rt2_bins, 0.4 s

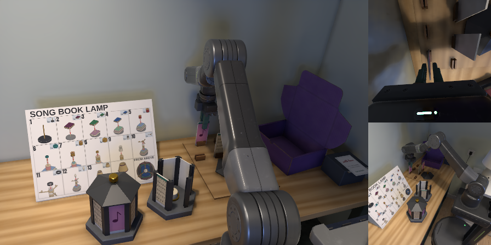R 745 -180 914, 3 0 -100, -100 1 -3, 15. Base. Camera -328 352 1633, 79 -33 -52, -34 -94 8

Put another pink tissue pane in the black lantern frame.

0 128 128 128 128 128 128 227 128 128 128
